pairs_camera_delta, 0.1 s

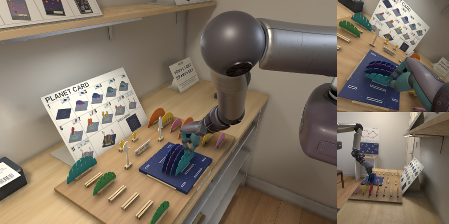R 68 135 866, -10 86 50, -75 -40 53, 0, tips 16 38 124, 17 50 125, 7 45 64, -10 42 57, -22 41 52. Base. Camera 632, 1 -88 -48

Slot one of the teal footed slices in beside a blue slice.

position x=+1 y=+5 z=+3 thumb thumb_x=+3 thumb_y=+10 thumb_z=-3 index index_x=+1 index_y=-4 index_z=-2 middle middle_x=+0 middle_y=+0 middle_z=+0 ring ring_x=+0 ring_y=+0 ring_z=+0 little little_x=+1 little_y=-1 little_z=+1 | base forward=+0 left=+0 turn_left=+0.0
